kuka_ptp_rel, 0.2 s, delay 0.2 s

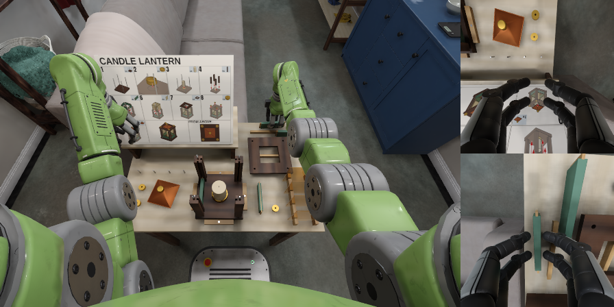R joints 0 55 1 30 147 104 -36, 679 -193 839, -1 0 -100, -100 -7 1, 19, tips 19 -17 147, 18 17 147, -18 17 146, -18 -17 147. L joints 20 -10 91 32 118 151 6, 495 348 995, 0 0 -100, 4 100 0, 22, tips 18 19 146, 18 -19 147, -18 -19 147, -18 19 146. Torso joints 727. Base. Camera 102 0 1557, 50 0 -87, 0 -100 0

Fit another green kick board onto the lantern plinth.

R: PTP_REL {A1 0.00, A2 0.27, A3 -0.22, A4 -0.23, A5 0.11, A6 -0.23, A7 0.10}
R: GRIP(17.8)
R: SET_thumb({thumb_x 0.0, thumb_y 1.6, thumb_z 0.0})
R: SET_index({index_x 0.0, index_y -1.6, index_z -0.1})
R: SET_middle({middle_x 0.0, middle_y -1.1, middle_z 0.0})
R: SET_ring({ring_x 0.0, ring_y 2.1, ring_z 0.0})
L: PTP_REL {A1 -0.03, A2 0.14, A3 -0.12, A4 -0.05, A5 0.01, A6 -0.03, A7 0.05}
L: GRIP(22.5)
